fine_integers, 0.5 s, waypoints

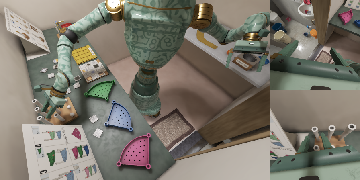R 615 -501 154, 64 -46 -61, -58 -82 0, 40. L 307 442 340, 74 -8 -67, -36 -89 -29, 110. Base. Camera 803 -25 754, -56 -6 -83, -15 99 3
61479,-50140,15361,24817,-7915,12148,3977,30664,44204,33963,-26718,6942,-12187,11000,0,0,0

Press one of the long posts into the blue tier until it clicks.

65736,-53335,9891,24774,-7972,12284,3977,30676,44217,33953,-26719,6940,-12188,11000,1,-2,0
